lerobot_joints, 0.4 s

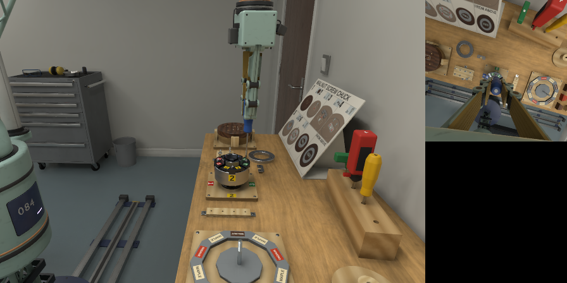R joints -5 30 96 0 53 -3, 798 68 241, 0 0 -100, 15 -99 0, 25. Torso joints 153. Camera 730 -645 432, -4 93 -38, 100 5 0
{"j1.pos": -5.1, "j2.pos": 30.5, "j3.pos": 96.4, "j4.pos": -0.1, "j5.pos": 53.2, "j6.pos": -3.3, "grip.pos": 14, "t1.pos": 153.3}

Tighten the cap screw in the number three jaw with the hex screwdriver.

{"j1.pos": -5.1, "j2.pos": 30.5, "j3.pos": 96.4, "j4.pos": -0.1, "j5.pos": 53.1, "j6.pos": -40.7, "grip.pos": 0, "t1.pos": 153.3}
